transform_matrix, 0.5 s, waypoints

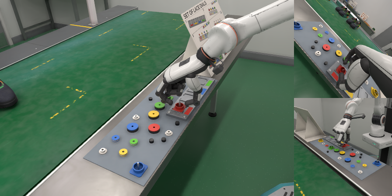R 606 220 26, 2 -1 -100, 89 45 1, 23, tips 24 35 154, 24 97 157, 9 62 98, -14 59 87, -30 57 78. Camera 183 839 551, 57 -61 -55, -76 -65 -6
matrix: -0.446 0.895 0.017 0.606 0.895 0.446 -0.011 0.220 -0.017 0.010 -1.000 0.026; gripper: 0.023; thumb: 0.024 0.035 0.154; index: 0.024 0.097 0.157; middle: 0.009 0.062 0.098; ring: -0.014 0.059 0.087; little: -0.030 0.057 0.078

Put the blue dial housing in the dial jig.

matrix: -0.393 0.919 0.007 0.563 0.919 0.393 -0.002 0.415 -0.004 0.005 -1.000 0.036; gripper: 0.026; thumb: 0.023 0.033 0.154; index: 0.024 0.099 0.156; middle: 0.009 0.061 0.105; ring: -0.014 0.057 0.093; little: -0.030 0.055 0.085
